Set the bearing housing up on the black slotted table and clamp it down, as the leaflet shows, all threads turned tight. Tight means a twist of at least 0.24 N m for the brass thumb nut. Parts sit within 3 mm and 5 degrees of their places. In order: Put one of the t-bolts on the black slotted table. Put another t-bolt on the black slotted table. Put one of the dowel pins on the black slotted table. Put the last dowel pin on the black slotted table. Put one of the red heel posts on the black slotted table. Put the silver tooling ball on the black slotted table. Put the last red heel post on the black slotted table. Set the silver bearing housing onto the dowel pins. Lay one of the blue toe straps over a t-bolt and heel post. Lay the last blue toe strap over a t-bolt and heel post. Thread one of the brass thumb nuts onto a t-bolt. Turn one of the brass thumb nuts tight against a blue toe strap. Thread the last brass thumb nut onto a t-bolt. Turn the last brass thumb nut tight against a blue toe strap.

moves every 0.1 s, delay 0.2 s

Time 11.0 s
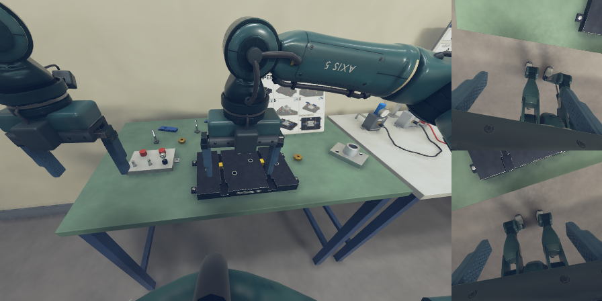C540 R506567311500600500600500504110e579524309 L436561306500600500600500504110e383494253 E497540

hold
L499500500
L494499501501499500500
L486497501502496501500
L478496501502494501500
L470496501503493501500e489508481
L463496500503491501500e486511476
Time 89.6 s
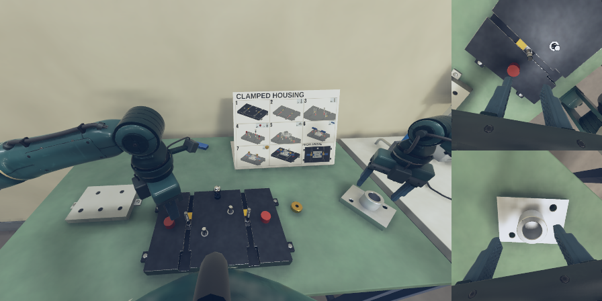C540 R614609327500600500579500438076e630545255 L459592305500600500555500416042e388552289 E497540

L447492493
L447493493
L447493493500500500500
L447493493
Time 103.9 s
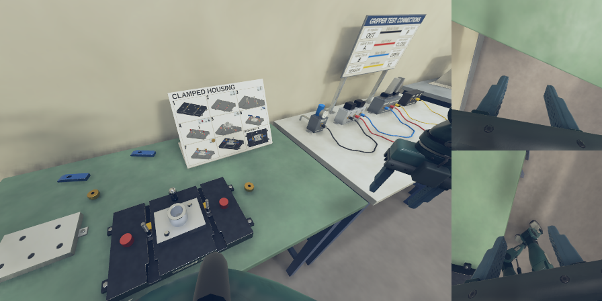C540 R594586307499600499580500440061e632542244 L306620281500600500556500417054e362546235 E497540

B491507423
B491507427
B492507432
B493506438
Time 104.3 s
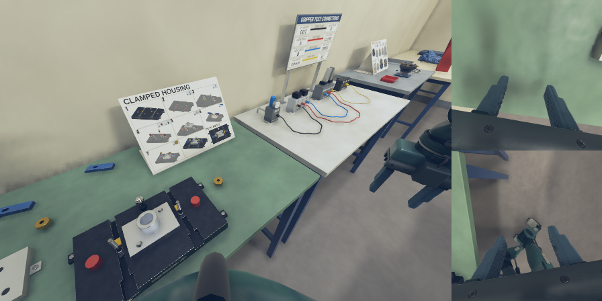C540 R594586307499600499580500440061e632542244 L306620281500600500556500417054e362546235 E497540

B493505446
B494504455
B496503465
B497502475
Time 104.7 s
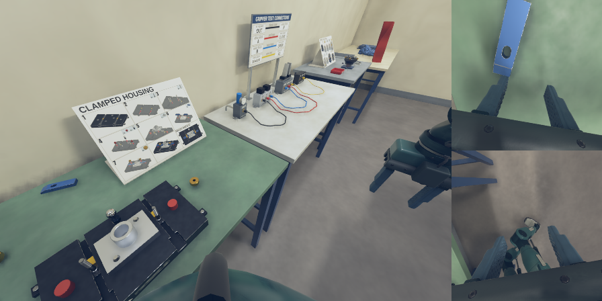C540 R594586307499600499580500440061e631542246 L306620281500600500556500417054e362546233 E497540

B498501486
hold
hold
hold
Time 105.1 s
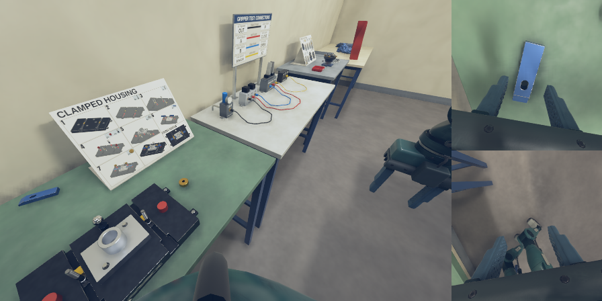C540 R594586307499600499580500440061e632542244 L306620281500600500556500417054e362546235 E497540

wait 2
E507501
E528504
E560508
E594512
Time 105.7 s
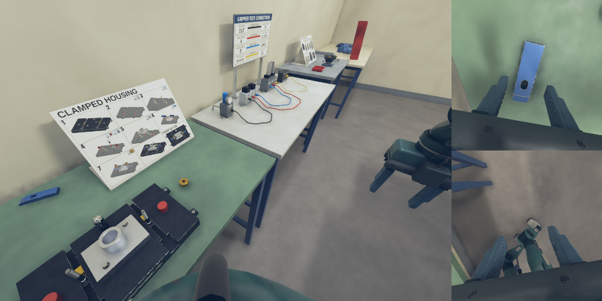C540 R594586306500600499580500440061e632542243 L306620282500600500556500417054e362546236 E497540

E618515
E626516
E616515
E590512
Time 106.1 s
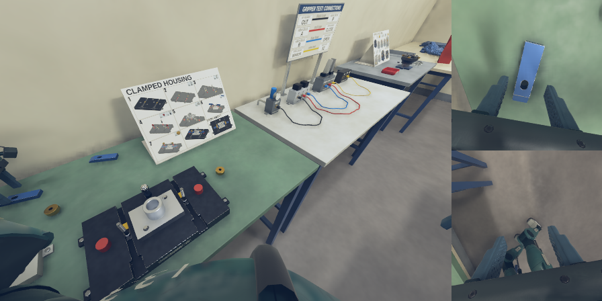C543 R617585263499600499550500414061e626541190 L342619353500600500519500402054e375545288 E520543

E554507
hold
hold
hold
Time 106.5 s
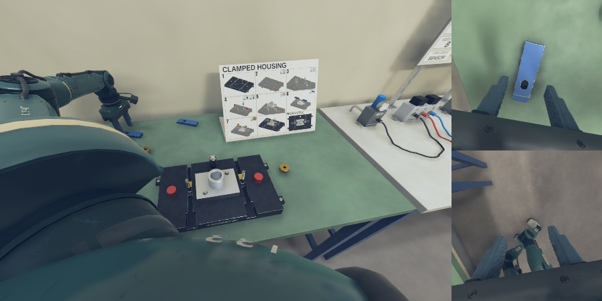C546 R621584220499600500517500401061e604540148 L394618400500600500484500401054e403544328 E540546

hold
hold
hold
L505502500
L509506500
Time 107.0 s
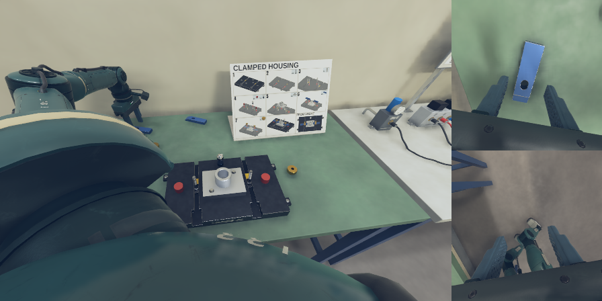C546 R620584216499600500514500401061e602540145 L400618403500600500481500402054e407544331 E542546

L508511500
L504515500500501500500
L501514500
L500510500
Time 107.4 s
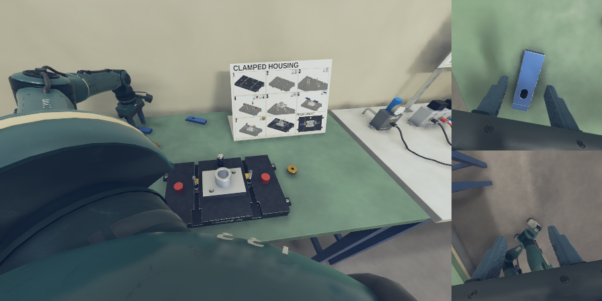C546 R620584216499600500514500401061e602540145 L402621403500600500480500402054e407545331 E542546

L500505500
hold
hold
L500500500500500500460
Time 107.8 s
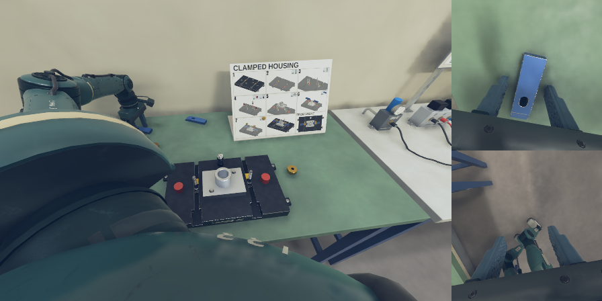C546 R620584216499600500514500401061e602540145 L403625403500600500480500402054e408546332 E542546

L500500500500500500460
L500500500500500500460
hold
hold
L500500500500500500460
L500500500500500500460
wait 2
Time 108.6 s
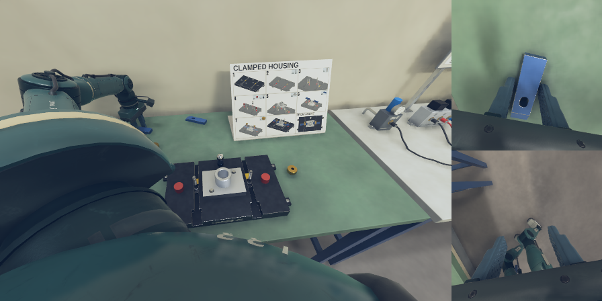C546 R620584216499600500514500401061e602540145 L403625403500600500480500402031e408546332 E542546

hold
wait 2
L504492498
L509484494
L521480487500498500500
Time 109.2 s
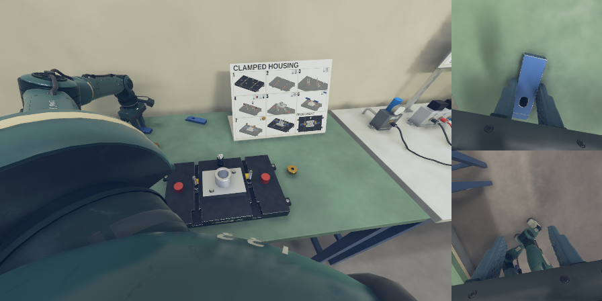C546 R620584216499600500514500401061e602540145 L403624403500600500480500402027e408545331 E542546

L534480479500497500500
L542482475500497499500
L545484473500497499500
L546486472499496499500
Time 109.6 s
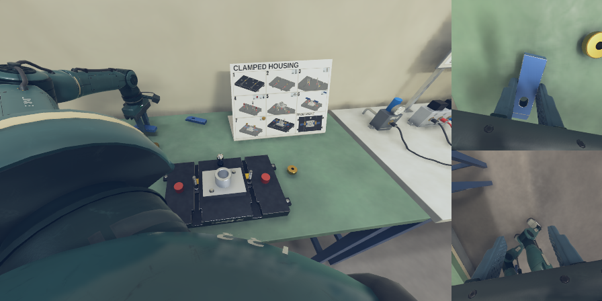C546 R620584216499600500514500401061e602540145 L416616395500600501483501401027e401539324 E542546

L546487472499496500500
L546487472500496500500
L546487472500497499500
L546488472499497499500
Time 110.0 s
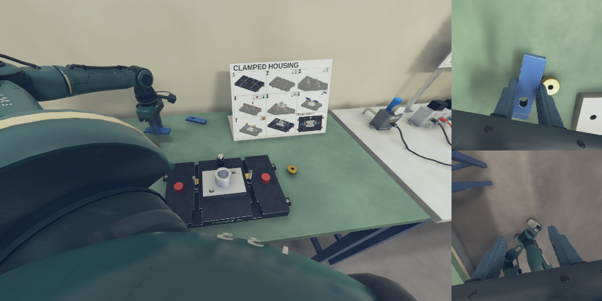C546 R620584216499600500514500401061e602540145 L433611384499600500488500401027e398536321 E542546

L546489473499497500500
L547489473500497500500
L547489472500496499500
L546489472499496499500
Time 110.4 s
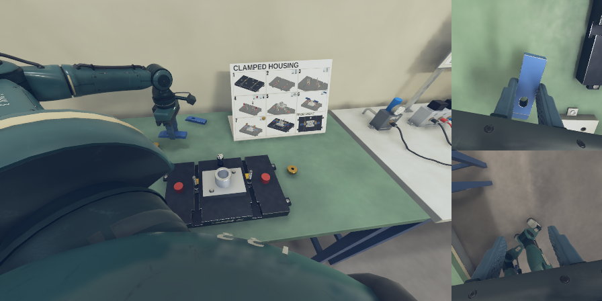C546 R620584216499600500514500401061e602540145 L452606372499600500492500400027e398536322 E542546

L546489472499497500500
L546490472500497500500
L546490471500496500500
L546490472500496500500e527514524
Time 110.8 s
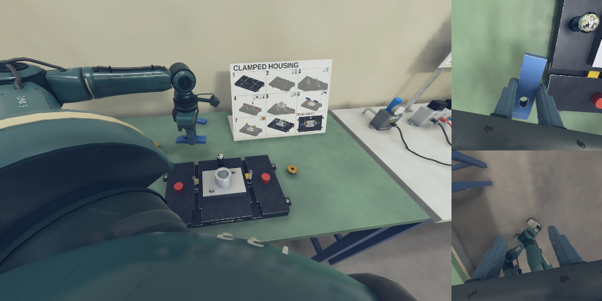C546 R620584216499600500514500401061e602540145 L472602360500600500498500400027e403540327 E542546

L547491472500497499500e532513524
L547491472500497499500e537513524
L546492471499497500500e544513524
L546493472499496500500
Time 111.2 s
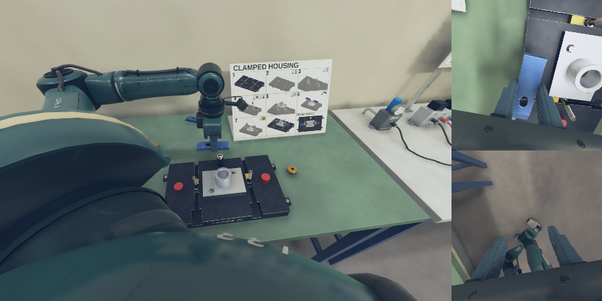C546 R620584216499600500514500401061e602540145 L494598346500600501504501400027e419548340 E542546

L546496472500496500500
L544499473500497500500
L540503475500497500500
L528509482
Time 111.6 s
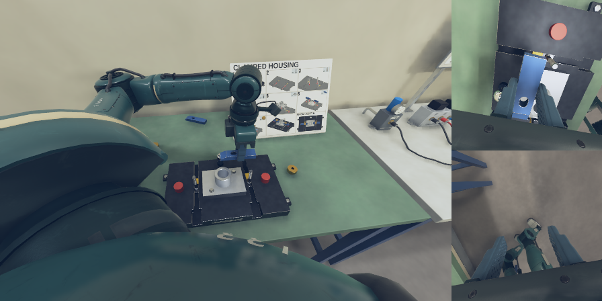C546 R620583216499600500514500401061e602540145 L511596335499600500508500400027e435551346 E542546

L515512490500499499500
L505508496
L501502499
hold
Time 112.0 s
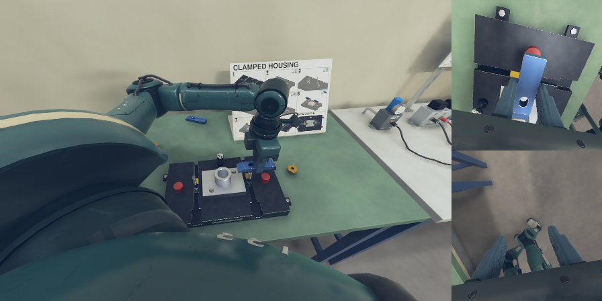C546 R620583216499600500514500401061e602540145 L522600329500600500511500401027e450556349 E542546

hold
L500500500
L501502499500499501500
L501504499
L500505499
L500505500
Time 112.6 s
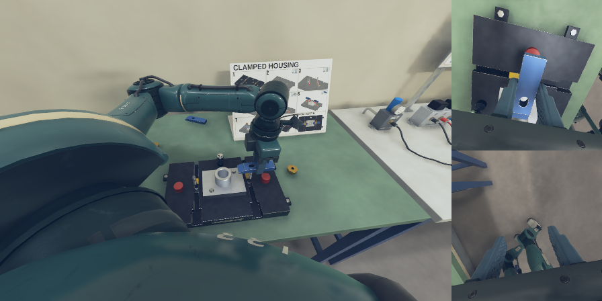C546 R620583216499600500514500401061e602540145 L522601328499600500512500401027e451557349 E542546

L500505500
L500505500
L500504500
L500504500
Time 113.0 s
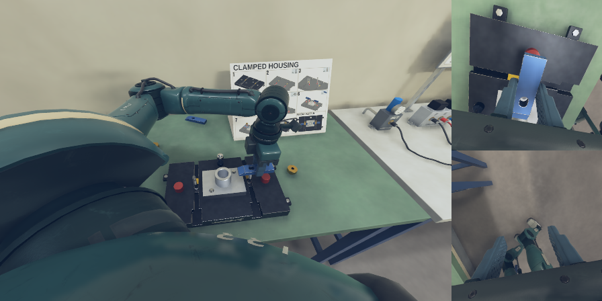C546 R620583216499600500514500401061e602540145 L522603328499600500512500401027e451558348 E542546

L500504500
L500505500
L500505500
L499505500
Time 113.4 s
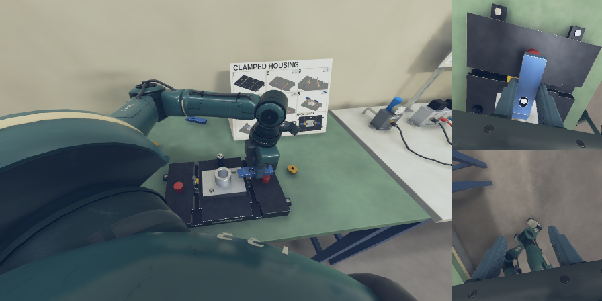C546 R620583216499600500514500401061e602540145 L522605328499600500512500401027e450559348 E542546

L499504499
L500504499
L500505500
L500505500
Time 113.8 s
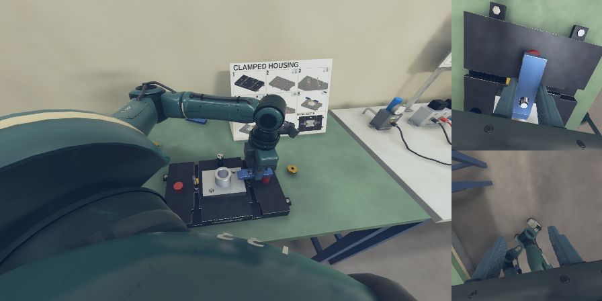C546 R620583216499600500514500401061e602540145 L522608328499600500512500401027e450560348 E542546

L500505500
L500504500
L500504500
L500504500
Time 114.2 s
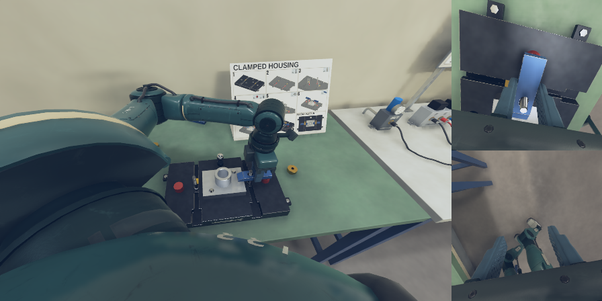C546 R620583216499600500514500401061e602540145 L522610328499600500512500401027e450561348 E542546

L500505500
L500506500
L500499500
hold
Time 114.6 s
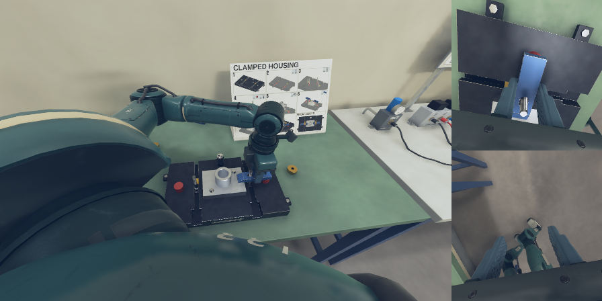C546 R620583216499600500514500401061e602540145 L522611329499600500512500401027e450561348 E542546

hold
hold
hold
hold
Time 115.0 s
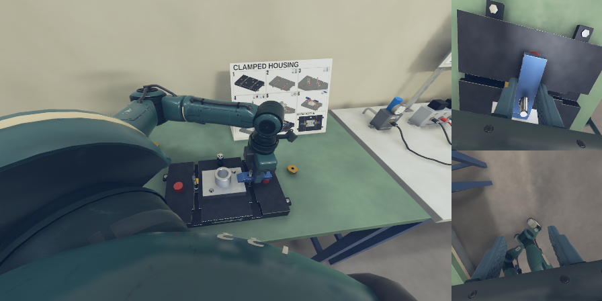C546 R620583216499600500514500401061e602540145 L522611329499600500512500401027e450561347 E542546

L500500500500500501514
hold
hold
hold
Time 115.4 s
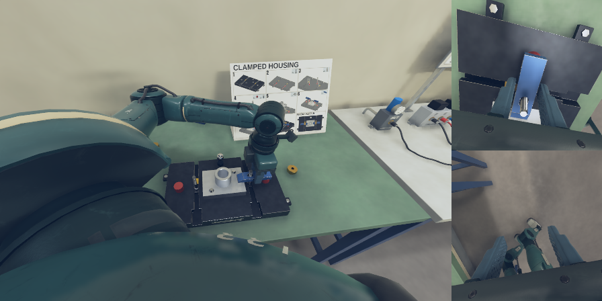C546 R620583216499600500514500401061e602540145 L522611329499600500512500401037e450561348 E542546

L500497500
L500489500
L500477500
L500464500
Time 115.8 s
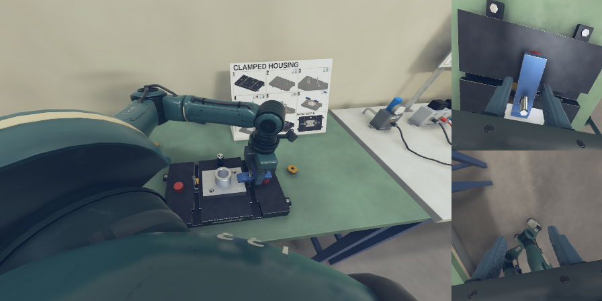C546 R620583216499600500514500401061e602540145 L522610329498600500512500401041e450561348 E542546

L500454501500501500500
L498448504499503502500e505469506
L495447509499504503500e503457505
Re500499500 L491448515500504503500e495453502
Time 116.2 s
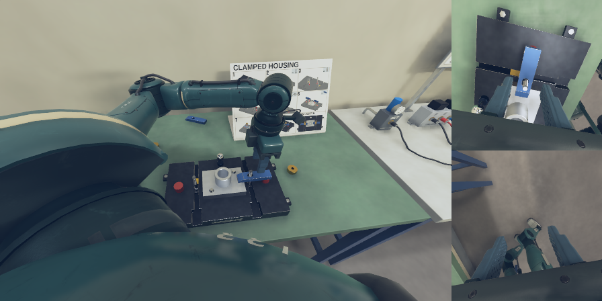C546 R620583216499600500514500401061e602540145 L522594329499600500511500401041e451556349 E542546

L486453522500505503500e487457499
L481460530499505504500e482463496
L477469537499504504500e478467493
L473479543500504503500e478482493
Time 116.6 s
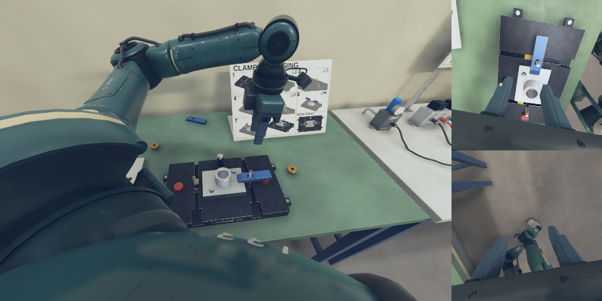C546 R620584216499600500514500401061e602540145 L517573336494600500503500400041e449538350 E542546

L471486546501505503500e478489493
L470494547501505504500e481494494
L470498547501505503512e486500496
L470502548500505503500e488504497
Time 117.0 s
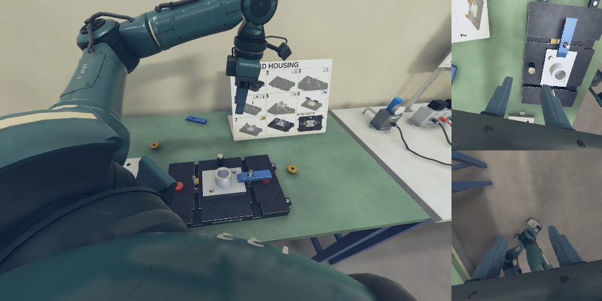C546 R620583216499600500514500401061e602540145 L505564355489599500497500400041e440528347 E542546

L470505548501504504500e492504498
L470507547501504504500e495504499
L471510547501505503500e497505500
L471513547501505503500e499503500
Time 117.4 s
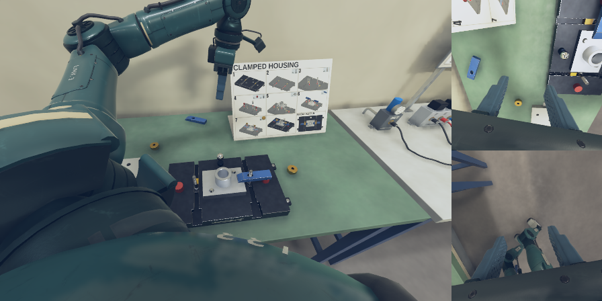C546 R620583216499600500514500401061e602540145 L493565375485599501490499400053e435528346 E542546

L471517546502505504500
L472519545502505504500
L473523544501505504500
L474528542501505503500
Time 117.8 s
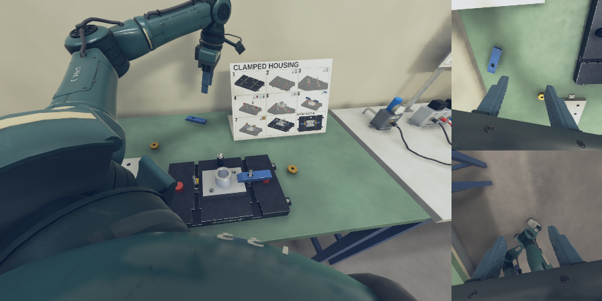C546 R620583216499600500514500401061e602540145 L480570395480598502483499401053e434530346 E542546

L476533538502505503500
L479539534502505504500
L483545528502505504500
L487550522502505503500
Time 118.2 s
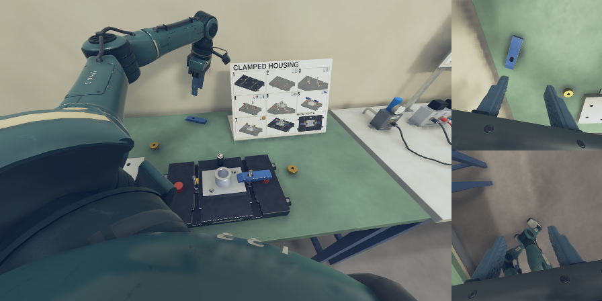C546 R620583216499600500514500401061e602540145 L469582412477597504476499403053e439533348 E542546

L491552516502505503500e512518503
L495552510502505503500e512517502
L498547505502504502500
L499536502501503502500
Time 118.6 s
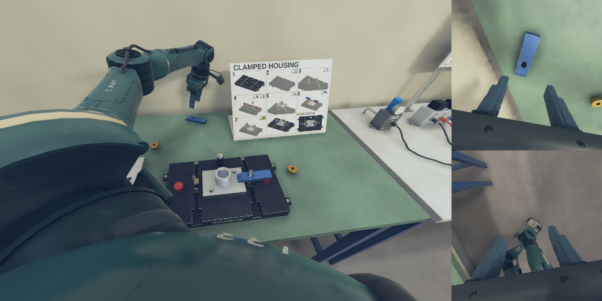C546 R620583216499600500514500401061e602540145 L464603420472596508470499405053e445541349 E542546

L500522501501502501500
L501510500
hold
hold
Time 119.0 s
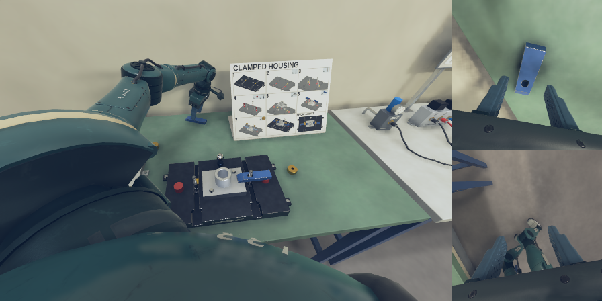C546 R620584216499600500514500401061e602540145 L463617421470595510466500406053e448548350 E542546

hold
L501508501
L501515501
L501517500
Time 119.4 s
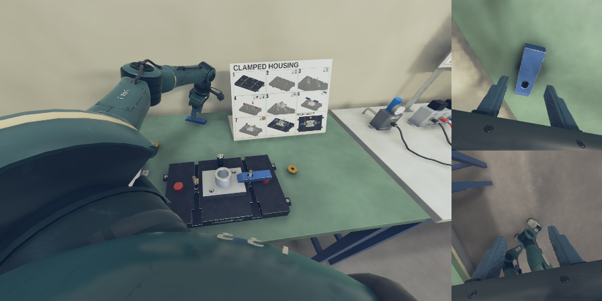C546 R620584216499600500514500401061e602540145 L463617421471595510466500406053e448548350 E542546

L501514500
L500508500
hold
hold
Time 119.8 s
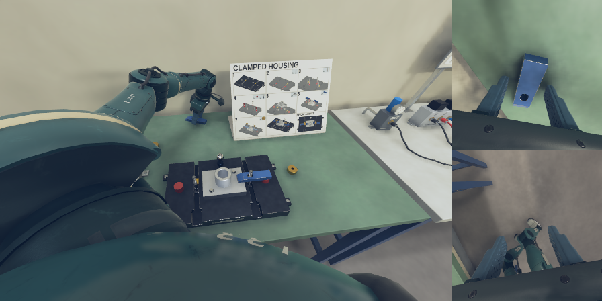C546 R620584216499600500514500401061e602540145 L464624422471595510466500406053e451551350 E542546

L500500499500500500460
L500500500500500500460
L500500500500500500460
L500500500500501500460
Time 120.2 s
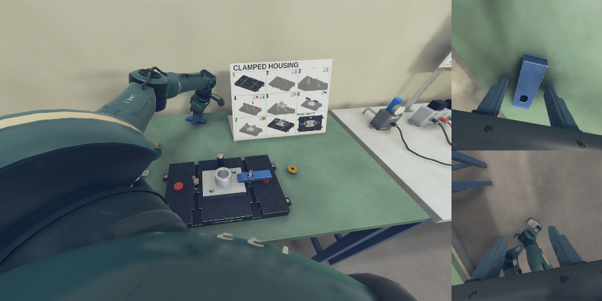C546 R620584216499600500514500401061e602540145 L464624422471595510466500406044e451551350 E542546

L500500500500500500464
L500500500
L500500500500500500500
hold
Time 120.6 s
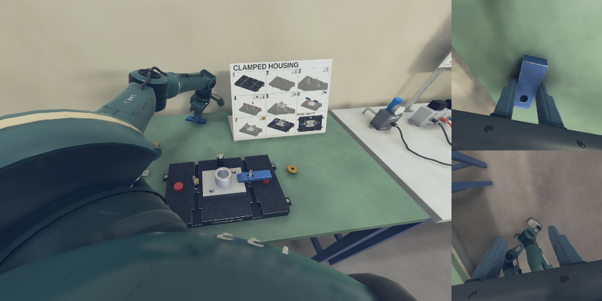C546 R620584216499600500514500401061e602540145 L464624422471595511466500406027e451551350 E542546

hold
L500490500
L501479499500498500500
L502464497500488500500
L503454494500478500500
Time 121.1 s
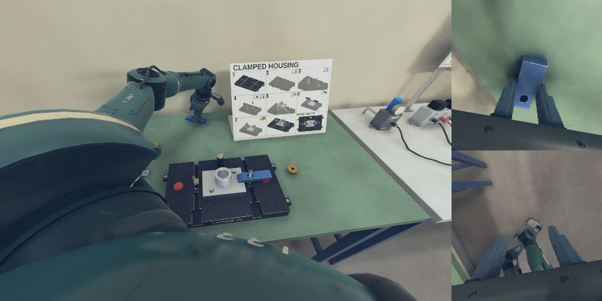C546 R620584216499600500514500401061e602540145 L463621421471595510466500406027e450551349 E542546

L505449490500472500500
L508450485500471500500
L513453478500470500500e499478499
L517459471500470501500e495480499
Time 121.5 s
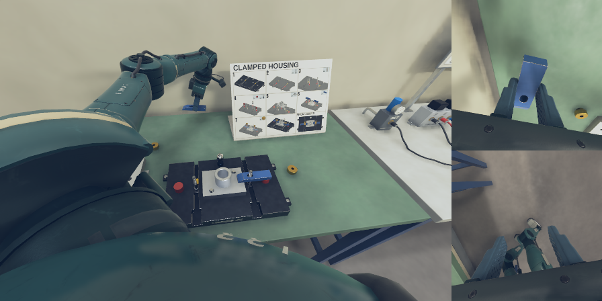C546 R620584216499600500514500401061e602540145 L465602418469595500498500400027e450544350 E542546

L521468464500470501500e489486498
L525476459500469500500e485492497
L527484455500469500500e483496496
L528491453499470500500e485500497
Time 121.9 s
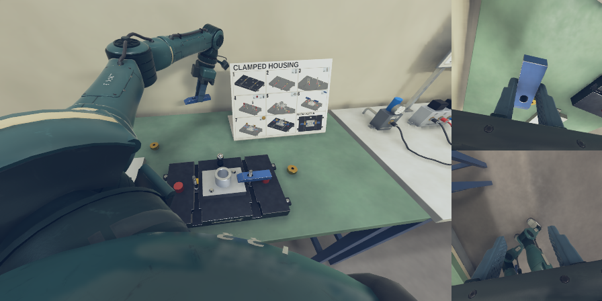C546 R620583216499600500514500401061e602540145 L473587405472595488541500409027e447536350 E542546

L529496453499470500500e487502497
L530500453499469500500e488502497
L530502453499469500500e488504497
L531504453500470499500e488504497
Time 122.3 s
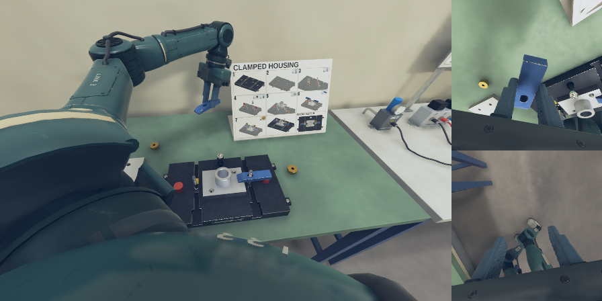C546 R620583216499600500514500401061e602540145 L484583385480595477577501436027e441535348 E542546

L531506453500470499500e489504497
L530507454499469499500e491502497
L530508454499469500500
L530508455499470500500
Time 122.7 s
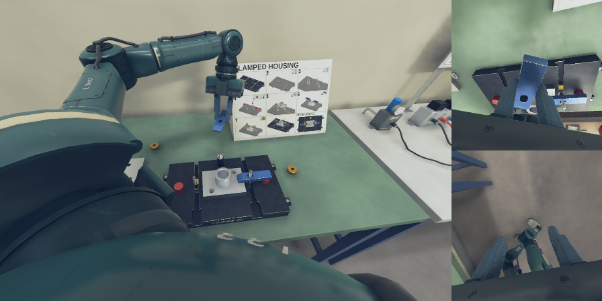C546 R620584216499600500514500401061e602540145 L497586366492595471597500475027e435537347 E542546

L530508455499470499500
L530508455499469499500
L530508455499469499500
L531508455499470499500
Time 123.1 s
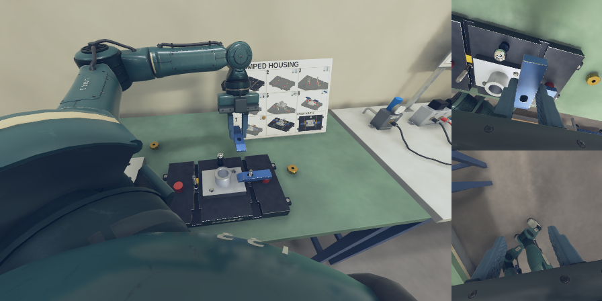C546 R620583216499600500514500401061e602540145 L509589347506595470598500520027e433538346 E542546

L529508457500471500500e512499504
L527508460500473500500e514498505
L521507469499478499500e513499504
L514507478499485499500e509501503
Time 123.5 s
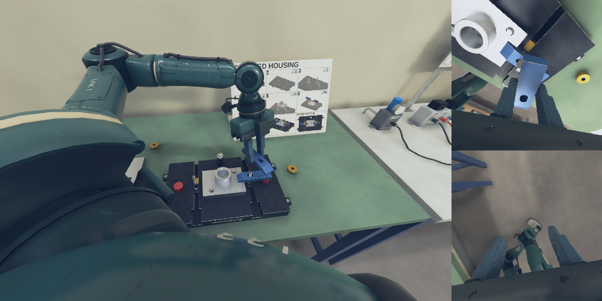C546 R620584216499600500514500401061e602540145 L521593329518595476580500559027e436539347 E542546

L507504488499492499500e507499501
Le502499500
hold
L500499500
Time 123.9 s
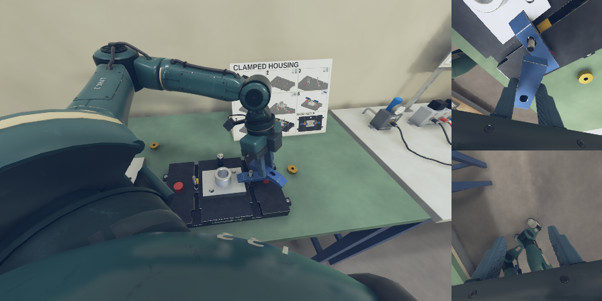C546 R620583216499600500514500401061e602540145 L526595321523595479568500574027e440538348 E542546

hold
B501499505
B502497515
B504495527
B505493537
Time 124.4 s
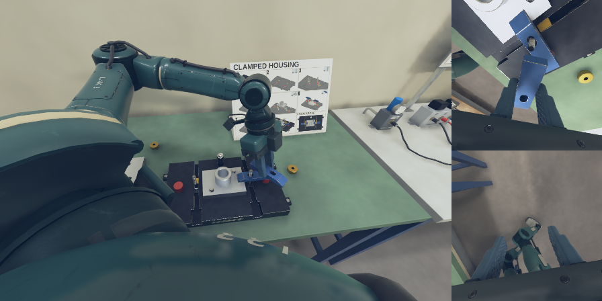C546 R620583216499600500514500401061e602540145 L526595321523595479568500574027e440538348 E542546

B507491546
B508489555
B510487563
B510486569
